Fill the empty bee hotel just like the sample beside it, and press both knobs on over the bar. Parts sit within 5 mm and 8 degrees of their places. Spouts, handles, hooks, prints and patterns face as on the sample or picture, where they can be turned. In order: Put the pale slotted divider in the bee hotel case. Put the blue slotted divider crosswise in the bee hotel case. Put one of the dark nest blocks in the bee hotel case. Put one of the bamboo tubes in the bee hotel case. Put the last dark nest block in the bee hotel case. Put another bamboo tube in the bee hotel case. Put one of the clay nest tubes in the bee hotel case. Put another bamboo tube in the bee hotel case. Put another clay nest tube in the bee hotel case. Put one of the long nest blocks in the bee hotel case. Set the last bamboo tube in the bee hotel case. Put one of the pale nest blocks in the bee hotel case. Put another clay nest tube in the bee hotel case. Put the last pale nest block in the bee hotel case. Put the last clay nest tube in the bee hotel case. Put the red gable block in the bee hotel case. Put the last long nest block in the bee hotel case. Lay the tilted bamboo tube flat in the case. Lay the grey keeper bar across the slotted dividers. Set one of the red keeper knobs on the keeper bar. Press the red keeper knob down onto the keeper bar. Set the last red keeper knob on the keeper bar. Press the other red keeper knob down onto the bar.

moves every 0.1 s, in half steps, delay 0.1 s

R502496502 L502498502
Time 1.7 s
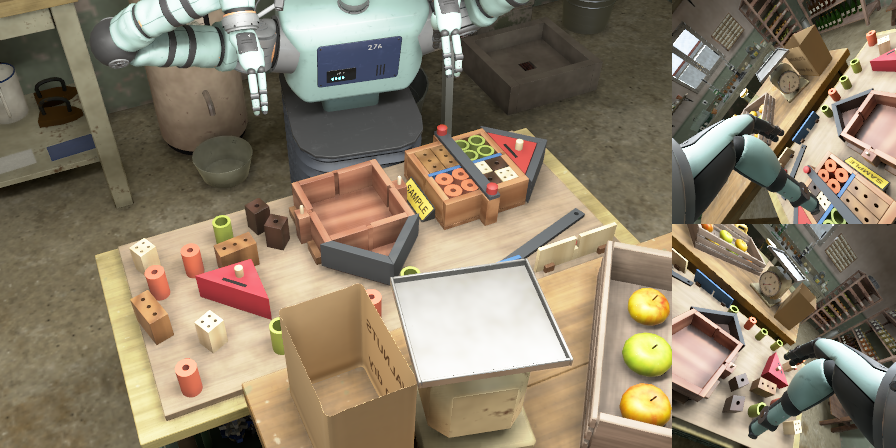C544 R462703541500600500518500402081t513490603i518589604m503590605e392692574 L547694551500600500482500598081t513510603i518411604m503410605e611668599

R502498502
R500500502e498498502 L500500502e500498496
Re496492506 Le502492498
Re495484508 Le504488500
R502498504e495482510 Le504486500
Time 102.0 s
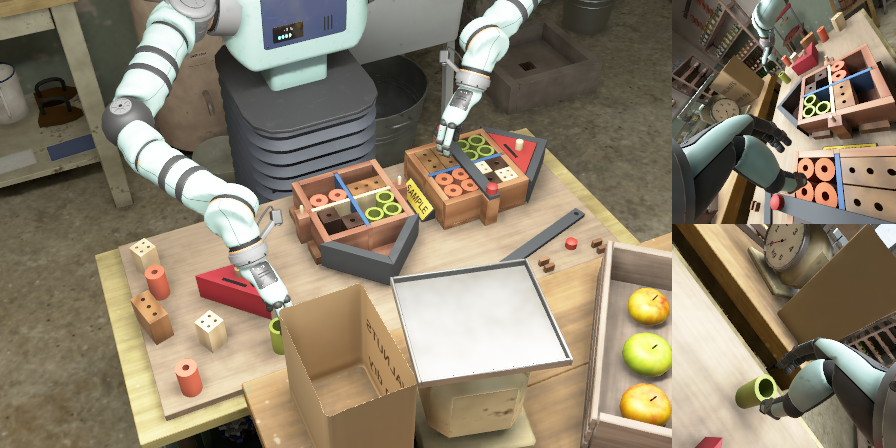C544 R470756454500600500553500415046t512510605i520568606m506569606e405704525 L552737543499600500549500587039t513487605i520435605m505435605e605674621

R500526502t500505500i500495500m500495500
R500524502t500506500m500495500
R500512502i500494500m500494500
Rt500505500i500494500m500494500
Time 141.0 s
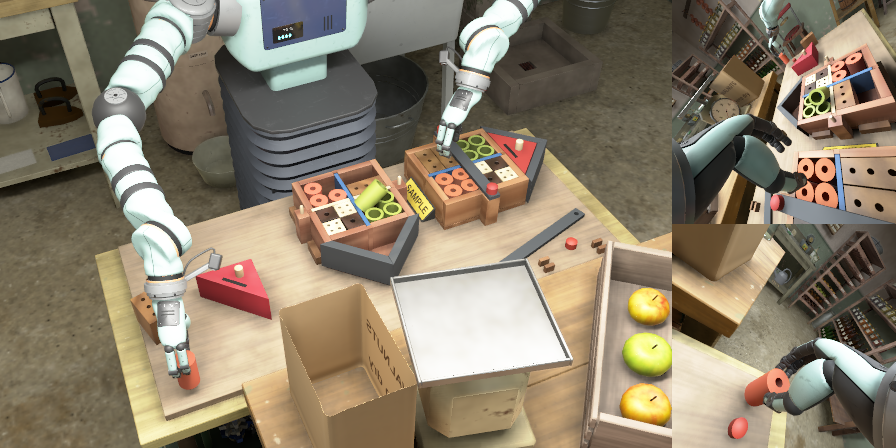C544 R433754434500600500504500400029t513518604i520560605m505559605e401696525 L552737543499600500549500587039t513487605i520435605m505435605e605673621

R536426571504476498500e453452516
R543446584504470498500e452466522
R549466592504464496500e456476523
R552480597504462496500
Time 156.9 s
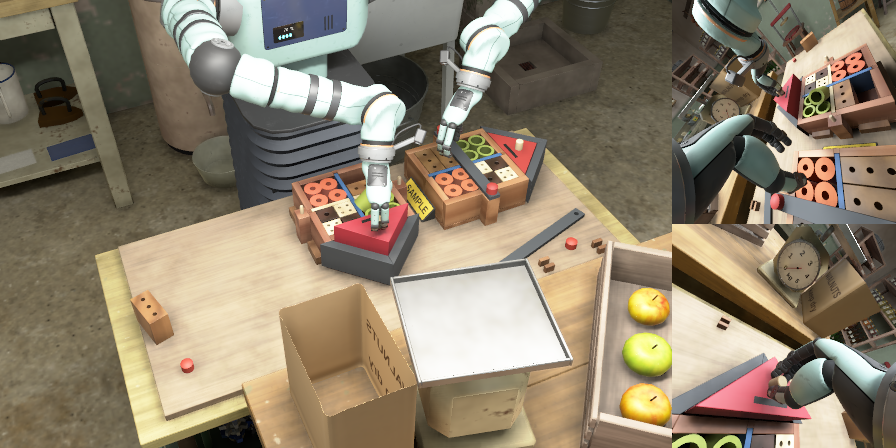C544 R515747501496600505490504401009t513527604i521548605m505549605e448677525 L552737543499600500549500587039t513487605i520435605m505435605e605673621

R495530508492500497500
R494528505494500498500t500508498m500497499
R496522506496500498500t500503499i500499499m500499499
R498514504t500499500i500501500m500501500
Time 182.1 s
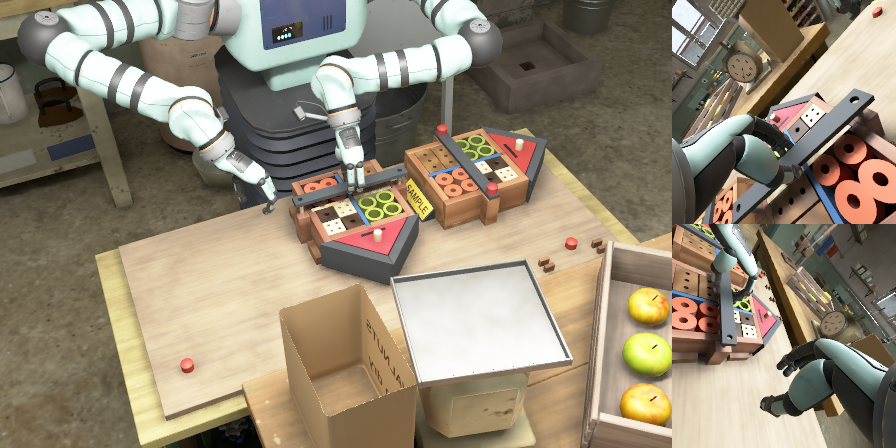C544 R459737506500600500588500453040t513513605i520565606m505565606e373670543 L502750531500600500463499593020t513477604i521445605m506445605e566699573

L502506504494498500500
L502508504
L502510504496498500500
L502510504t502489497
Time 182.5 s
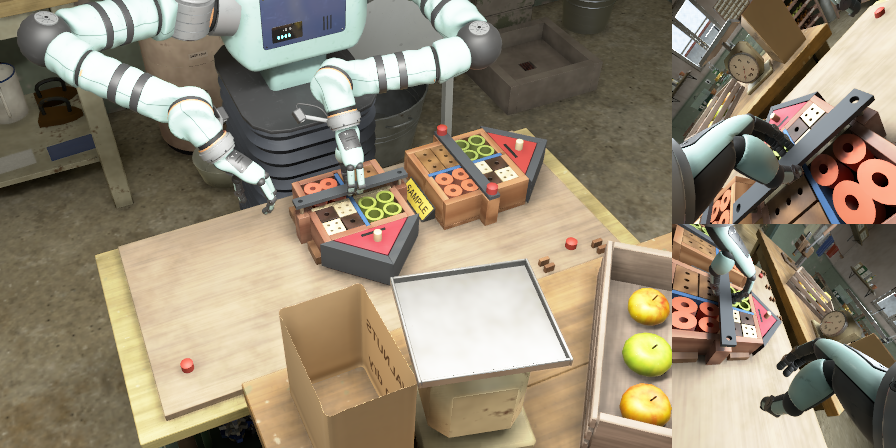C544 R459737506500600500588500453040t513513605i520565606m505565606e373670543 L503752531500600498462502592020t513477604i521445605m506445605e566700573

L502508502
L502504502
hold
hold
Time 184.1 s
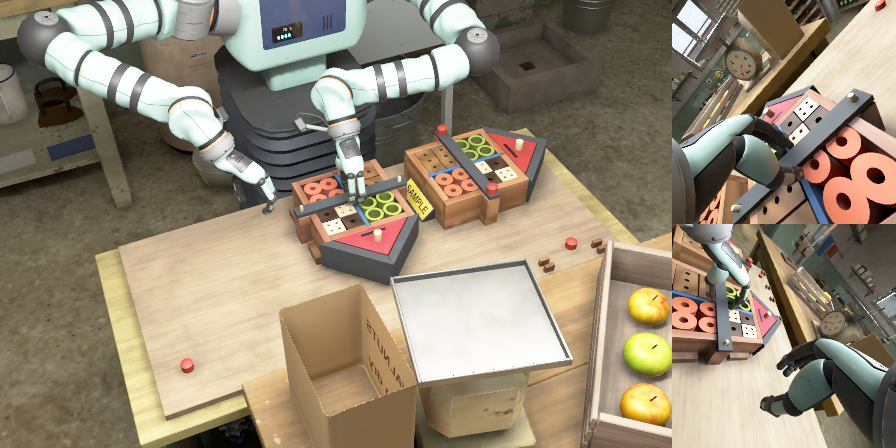C544 R459737506500600500588500453040t513513605i520565606m505565606e373670543 L503757531500600497461503592027t513480605i521441606m506441605e566704574

Lt500505500m500498500
R500494502t500504500i500496500m500497500 L500496504t500504500
R498484496500502500500t500504499i500497499m500497499 L500484504
R493474485500504500500t500509498i500495499m500495498 L502466502498502500500t500501500i499500500
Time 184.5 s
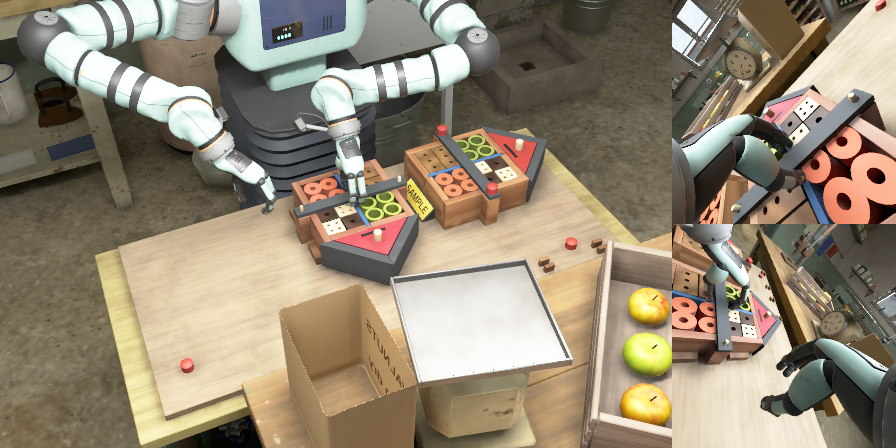C544 R459736505500600500588500452035t513515605i520563606m505563606e373670543 L502756531500600497461503592034t513485604i521438606m506439605e566703573

R478474454500512500500t500502500i500499500m500499500 L512440505498504500500t500499500
R464482423500520500500 L523422508500510500500t500498500
R457488408500524500500 L545424512502518500500
R456492404500526502500e515502485 L565434517502526498500
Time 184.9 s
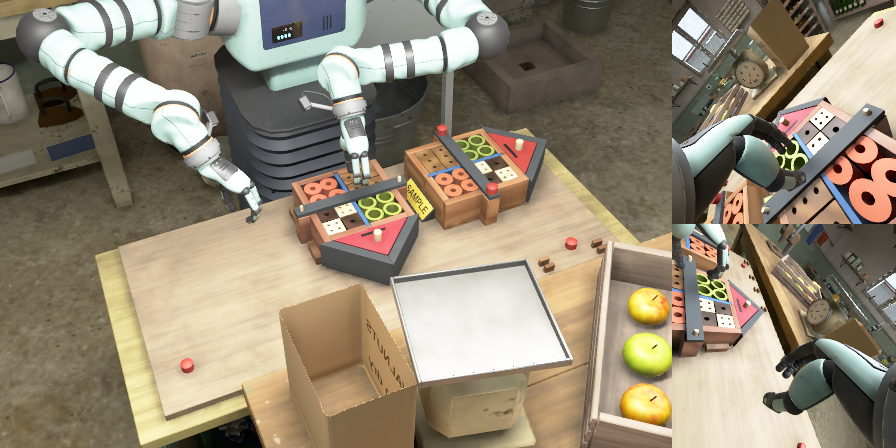C544 R453733493501600501582500443031t513518605i520561605m505562605e373670543 L506743532500600496467504594033t513484604i520438606m506439605e569696574

R454494402498526502500e520502482 L579452520502532498500
R454498402498526502500 L582472523502534498500
R454504404498526500500 L582484523502534500500
R455516406498526500500 L581492521502534500500
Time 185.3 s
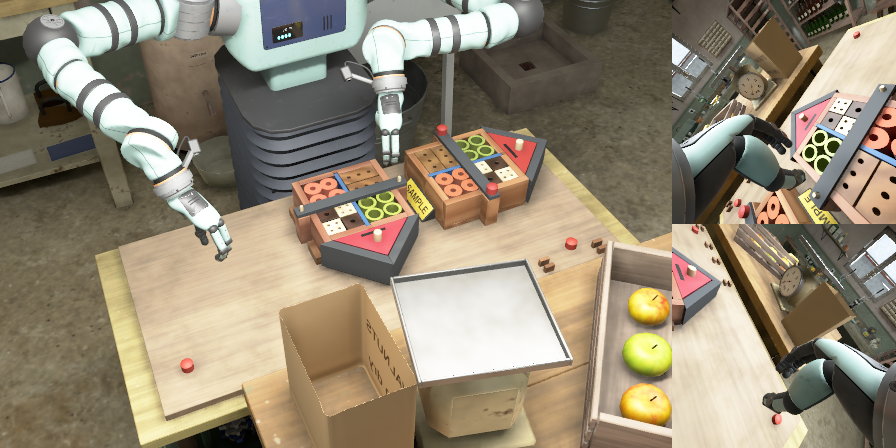C544 R441733468501600501568500427032t513517605i520562606m505562606e378672538 L525734537499600498494502600032t513483604i520438606m506439605e592693593

R457532410498524502500 L581498521502534498500
R459550416498522502500 L583500521502534498500
R466570429498518502500 L583502521502534498500
R474584446496516502500 L577506520502532500500
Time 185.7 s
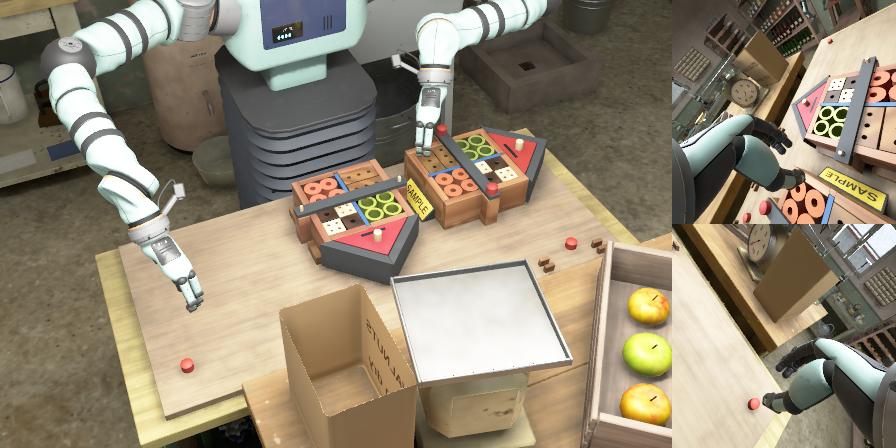C544 R432744450500600502556501417032t513517605i520562606m505562606e386681531 L543735541500600499519501598032t513483604i520438606m506439605e604693614

R483594465496512502500 L557510515500524500500
R490596479498506500500e540564481 L535512509500514500500
R493576489 L516506505
R498550498 L504500502500502498500
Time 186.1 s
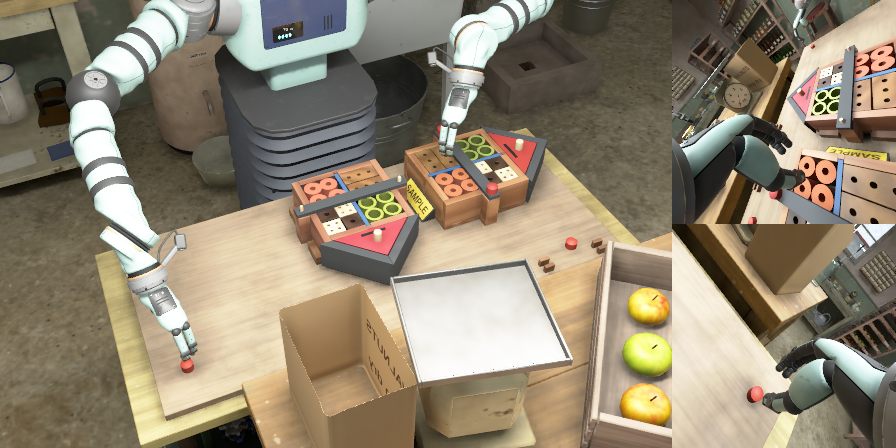C544 R430763444501600501551500414032t513517605i520562606m505562606e393693527 L552737543499600500531500595032t513483604i520438606m506439605e606693623

R500526502
R500506504
hold
hold
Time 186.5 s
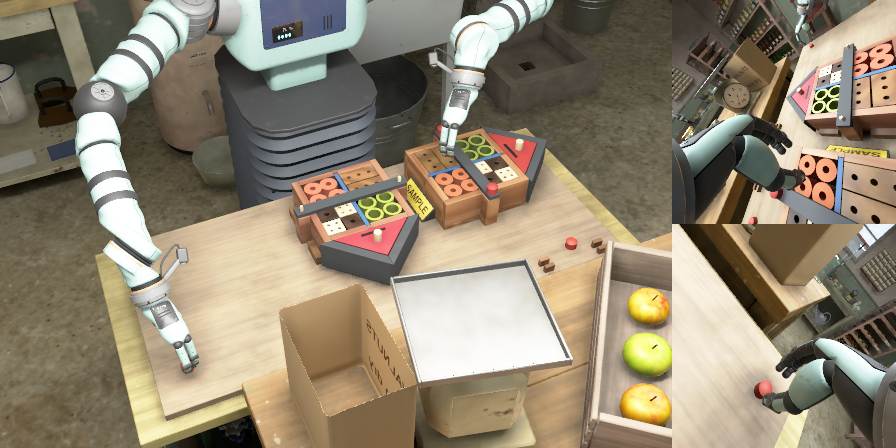C544 R429767444501600500551500414032t513517605i520562606m505562606e394696527 L552737543500600500532500595032t513483604i520438606m506439605e606693623

R502498502
hold
hold
R500508504
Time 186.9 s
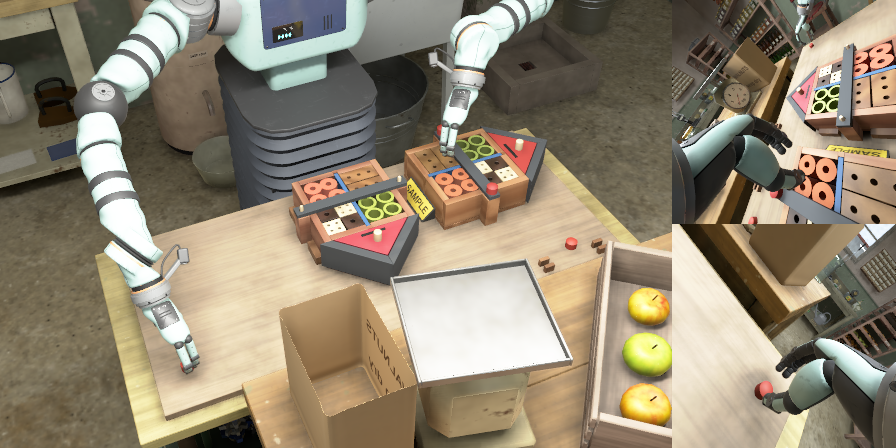C544 R430767444501600500551500414032t513517605i520562606m505562606e394696527 L552737543500600500532500595032t513483604i520438606m506439605e606693622

R498518506t500503500i500497500m500497500
R498524504t500506500i500494500m500494500
R500522502
R502512504t500505500i500494500m500494500
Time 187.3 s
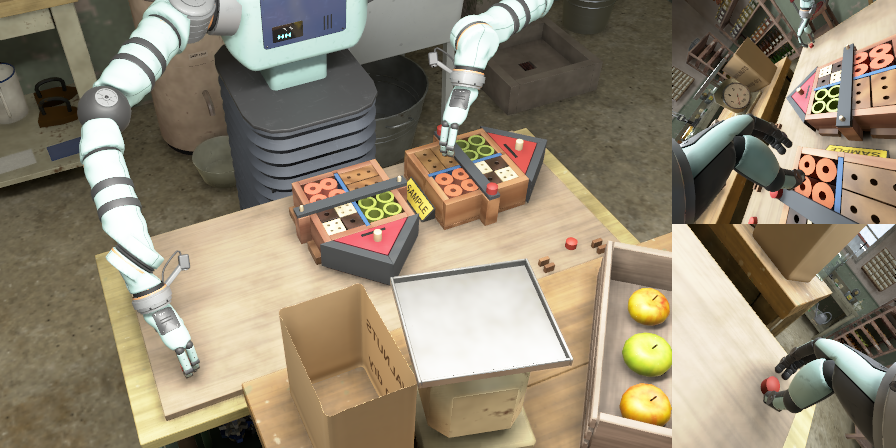C544 R429773444501600500551500414023t513522605i520557606m505557606e395700527 L552737543500600500532500595032t513483604i520438606m506439605e606693622

Rt499505500i500494500m500494500
R500496504t499505500i500494500m500494500
Rt500502499i500498499m500499499
Rt501506498i500498499m500498498
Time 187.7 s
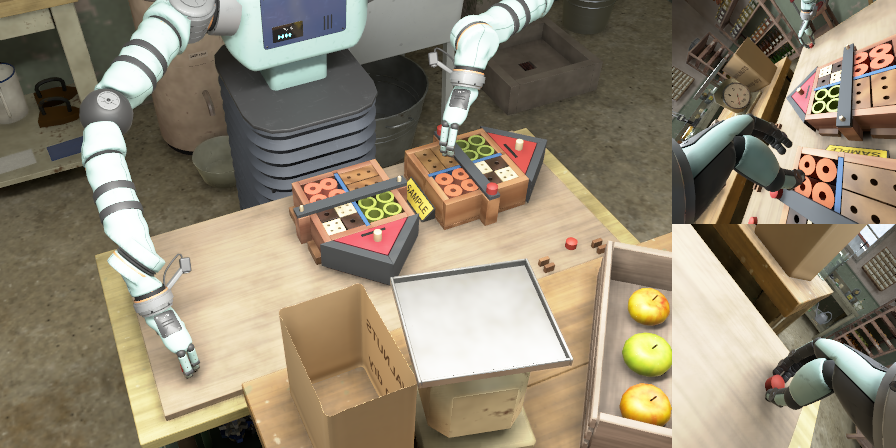C544 R429773444501600500551500414017t512523605i520553606m505553606e395700527 L552737543500600500532500595032t513483604i520438606m506439605e606693622

Rt501511497i499496499m500496498
R500494502t501513496i499495498m500495498
R500480502i499494498
R502462504m500494498
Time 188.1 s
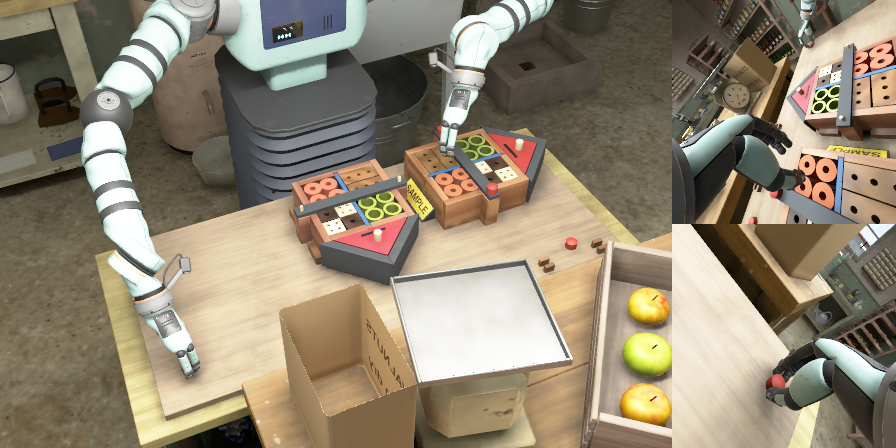C544 R429772444501600500551500414015t513525604i520553605m506554605e395699527 L552737543500600500532500595032t513483604i520438606m506439605e606693622

R505438512t501511497
R512418521
R525416540e473422512
R535426561e475420514
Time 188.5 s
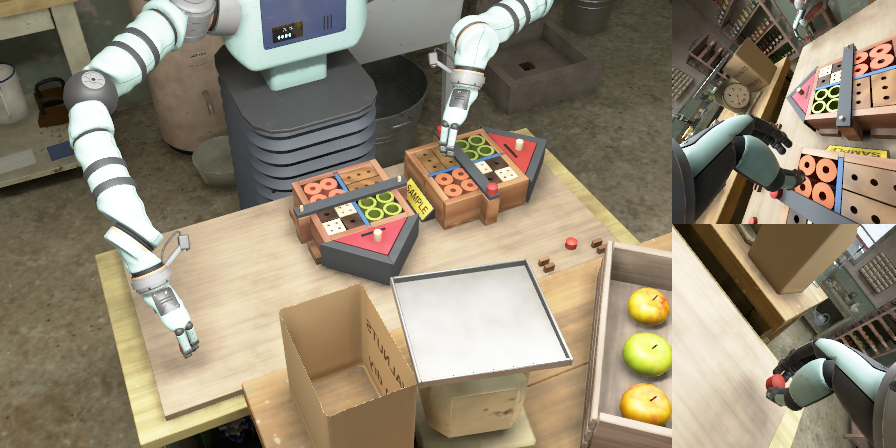C544 R431759447500600500551500414015t513525604i520553605m506554605e391691528 L552737543500600500532500595032t513483604i520438606m506439605e606693622

R544442576e474434520
R552456582e480448518
R553472587e483466515
R555480589
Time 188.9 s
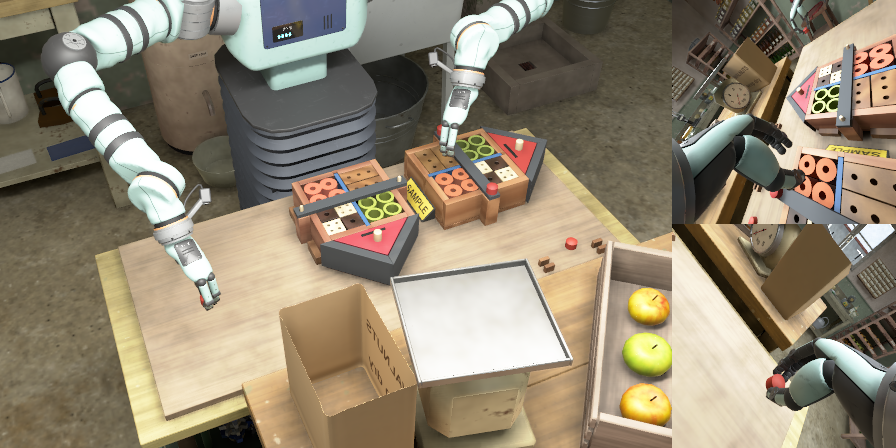C544 R443748465500600499551499414015t513525604i520553605m506554605e383673534 L552737543500600500532500595032t513483604i520438606m506439605e606693622

R555488591502500500500
R555492591
R557494591
R557496589
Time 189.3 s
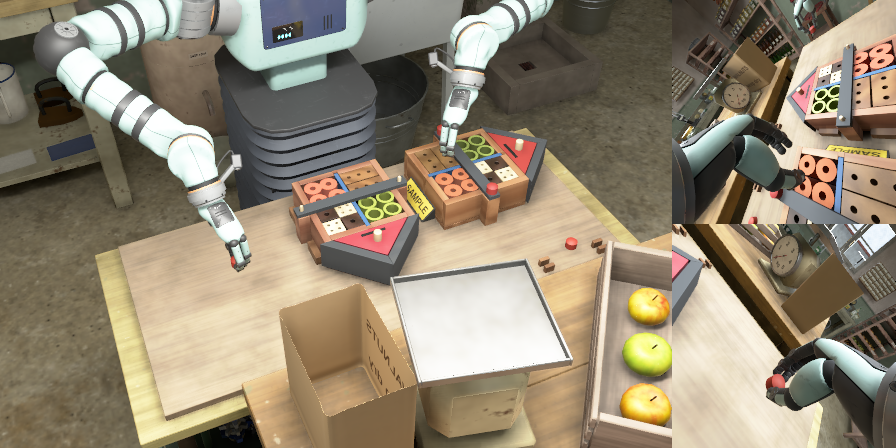C544 R453746482500600500550500414015t513525604i520553605m506554605e382671535 L552737543500600500532500595032t513483604i520438606m506439605e606693622

R555498589
R555500589
R555500589e536502477
R553502589e548498474
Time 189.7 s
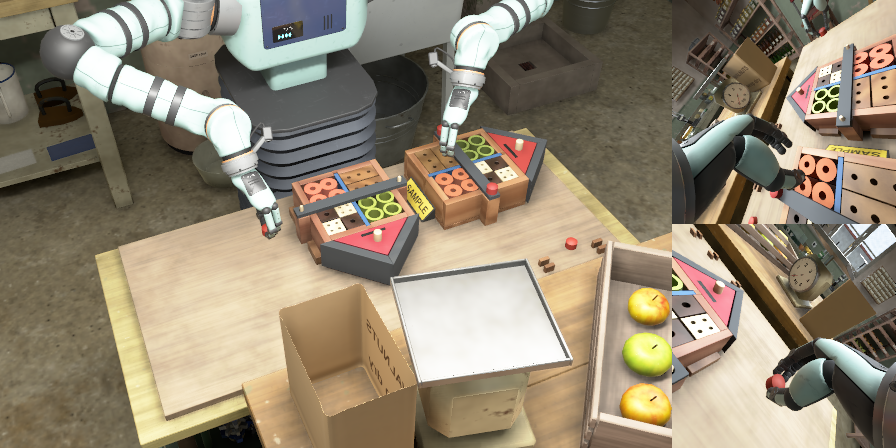C544 R467746503500600500551500414015t513525604i520553605m506554605e387672532 L552737543500600500532500595032t513483604i520438606m506439605e606693622

R551504586e554506472
R548506578t502511497
R536506557
R521508536
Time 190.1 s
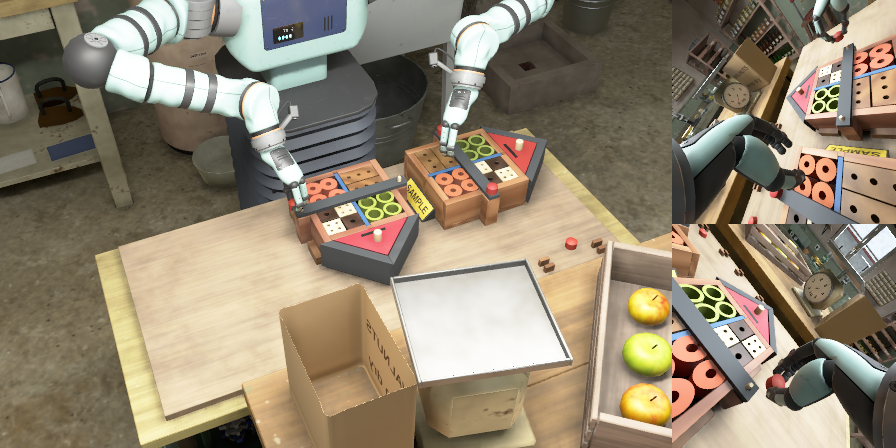C544 R477748519500600500551500414015t514525604i520553605m506553605e398674526 L552737543500600500532500595032t513483604i520438606m506439605e607693622

R509508519
hold
hold
R498498502
hold
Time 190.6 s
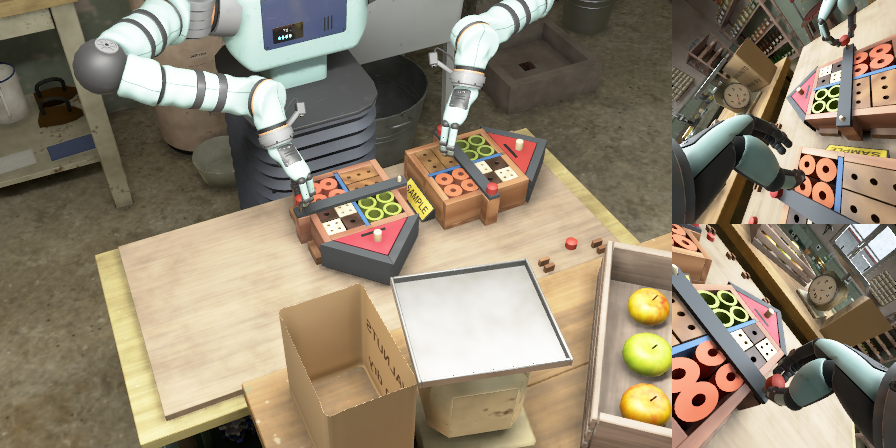C544 R478749522500600500551500414015t514525604i520553605m506553605e400675526 L552737543500600500532500595032t513483604i520438606m506439605e607693622

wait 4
R498496500
hold
R498498502
hold
hold
R498500502
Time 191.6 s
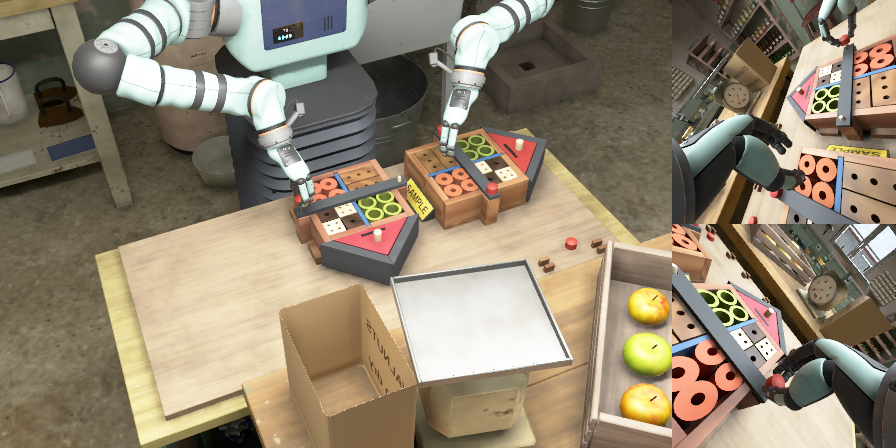C544 R478749521500600500551500414015t514525604i520553605m506553605e399675526 L552737543500600500532500595032t513483604i520438606m506439605e607693622

R498504502
R500508502
R500508502
R498508502
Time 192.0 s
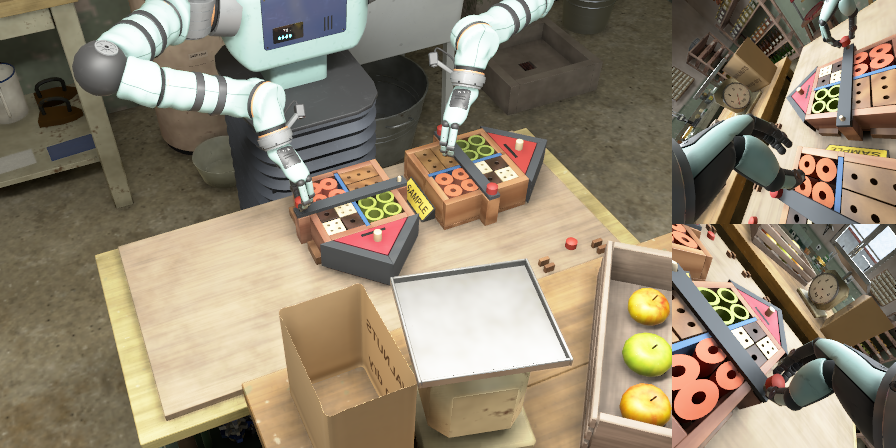C544 R478751521500600500551500414015t514525604i520553605m506553605e400676525 L552737543500600500532500595032t513483604i520438606m506439605e607693622

R498506502
R500502502
R500500502
hold
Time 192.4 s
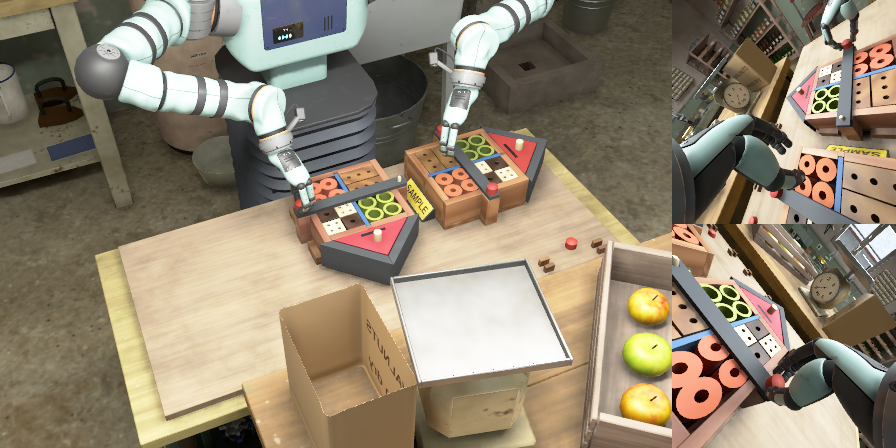C544 R478752522500600500551500414015t514525604i520553605m506553605e400677525 L552737543500600500532500595032t513483604i520438606m506439605e607693622

hold
hold
R498500502t500506499i499497499m500497499
Rt500499500i500499500m500499500
R500500502i500501500m500501500
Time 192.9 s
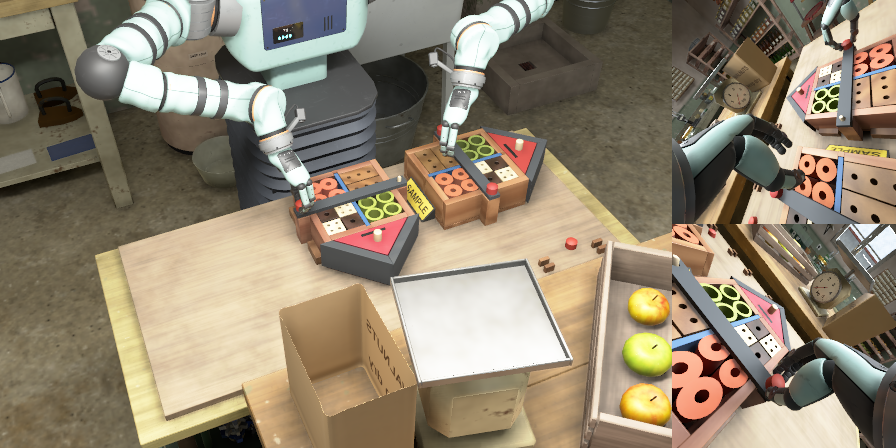C544 R478753522500600500551500414016t514524605i520553605m506553605e400678525 L552737543500600500532500595032t513483604i520438606m506439605e607693622

Rt500499500i500502500m500502500
Rt500499500i500503500m500503500
Rt500498500i500503500m500503500
Rt500495500i500506500m500506500
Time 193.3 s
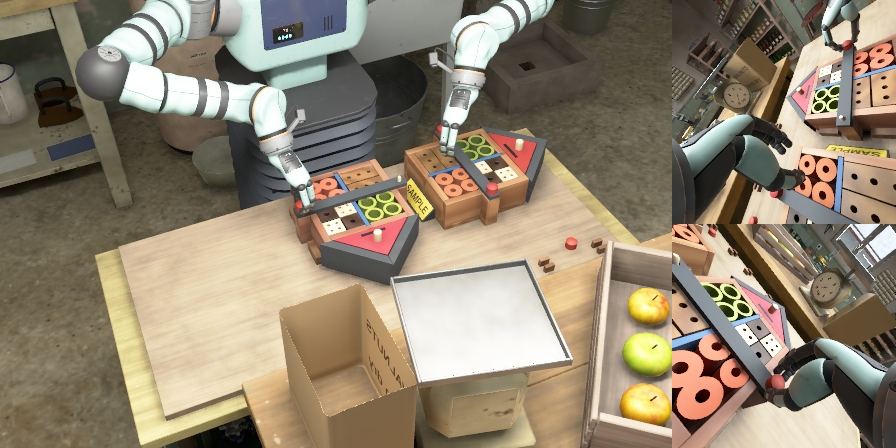C544 R478753522500600500551500414021t514523605i520555605m506556606e400678525 L552737543500600500532500595032t513483604i520438606m506439605e607693622

R498494502t499496500
R498484500i500503500
R500474498
R507474491
